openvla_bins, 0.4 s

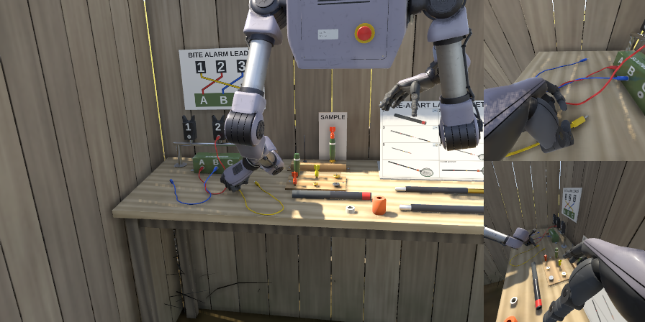R 515 -170 1514, -39 92 5, -62 -30 72, 96, tips 15 -12 123, 26 105 124, 5 106 125, -16 106 122, -40 102 103. L -23 91 1709, 6 63 78, 98 -20 9, 9, tips 15 -30 109, 22 -63 110, 5 -43 74, -11 -40 66, -27 -38 59. Base. Camera 696, -6 -94 -34

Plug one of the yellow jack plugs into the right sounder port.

128 128 128 128 128 128 255 128 128 128 128 128 128 128 128 128 128 128 128 128 128 128 129 131 136 128 128 128 26 128 129 128 128 126 128 128 128 128 128 128 128 128 128 128 128 128 128
